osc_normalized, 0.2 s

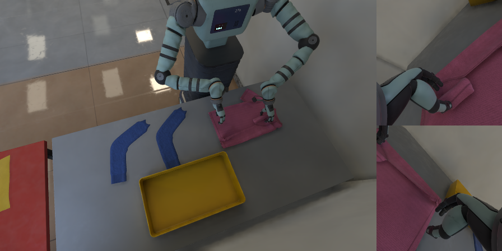R 468 -143 81, 7 0 -100, 100 0 7, 36, tips 13 15 104, 18 64 106, 3 64 106. L 532 144 40, 0 0 -100, -98 -21 0, 36, tips 12 -15 105, 18 -63 105, 3 -63 105. Base. Camera 813 -488 998, -36 16 -92, 31 95 4

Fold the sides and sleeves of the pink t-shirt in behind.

[-0.116, 0.003, -0.028, 0.002, 0.024, 0.000, 0.12, 0.000, 0.000, 0.000, 0.000, 0.000, 0.000, 0.000, 0.000, 0.000, -0.001, -0.004, -0.086, 0.000, 0.000, 0.000, 0.10, 0.000, 0.000, 0.000, 0.000, 0.000, 0.000, 0.000, 0.000, 0.000, 0.000, 0.000, 0.000]
